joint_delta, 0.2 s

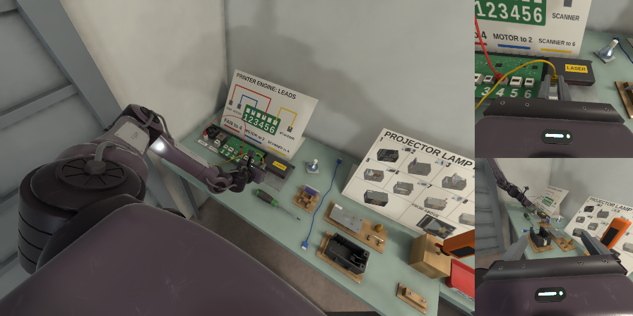R joints -1 76 -58 81 39 64 -130, 396 -344 176, 49 87 -7, 84 -45 31, 110. L joints 53 52 -115 87 32 -38 -91, 566 292 60, 86 6 -51, 7 -100 0, 14. Torso joints 855. Base. Head 40 52. Camera 112 47 759, 47 39 -79, 64 -77 0

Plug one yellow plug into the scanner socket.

R501500500500499500500500 L492489500483503505505486 B500500500
